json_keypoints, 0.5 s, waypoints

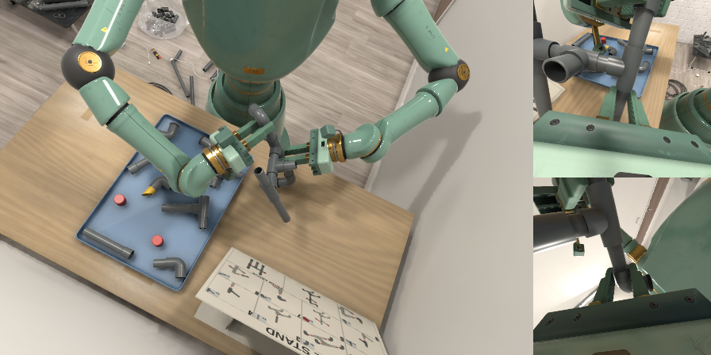R 401 25 246, -61 77 21, -75 -46 -47, 25. L 432 85 147, 1 -87 -49, -97 12 -23, 20. Base. Camera 802 -47 921, -37 11 -92, -3 99 12
{"right": {"points": [473.6, -67.4, 220.3, 418.0, 35.1, 256.6, 383.9, 14.1, 235.5]}, "left": {"points": [430.8, 189.6, 206.4, 412.5, 87.5, 142.8, 451.1, 82.7, 151.9]}, "base": [0.0, 0.0, 0.000]}

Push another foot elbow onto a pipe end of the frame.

{"right": {"points": [477.2, -61.9, 210.4, 427.3, 43.9, 251.7, 380.0, 14.3, 222.0]}, "left": {"points": [430.7, 190.0, 206.6, 422.1, 86.5, 145.6, 441.5, 84.1, 150.3]}}
